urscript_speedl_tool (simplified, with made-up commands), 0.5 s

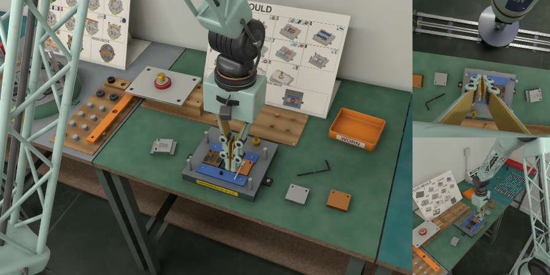R -6 785 677, -7 99 -10, -90 -2 43, 2. Base. Camera 1672, -7 72 70, 100 9 0

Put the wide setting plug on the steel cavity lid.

speedl(in_tool([0.011, -0.221, 0.013, 0.00, 0.00, 0.00]), a=5)
rq_move(255)
set_base([0.000, 0.000, 0.000])
